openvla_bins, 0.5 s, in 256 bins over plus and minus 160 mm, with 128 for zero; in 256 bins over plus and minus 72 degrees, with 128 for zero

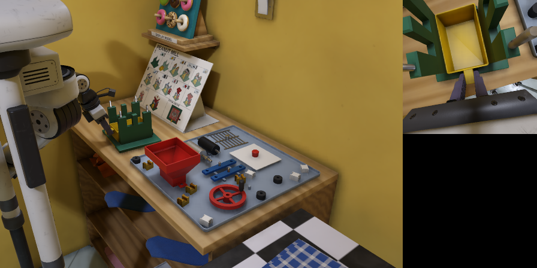R -351 -13 1425, 33 73 60, 52 39 -76, 19. Base. Camera 693, 1 -89 -46

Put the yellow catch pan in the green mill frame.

131 127 130 128 128 128 0 128 128 128
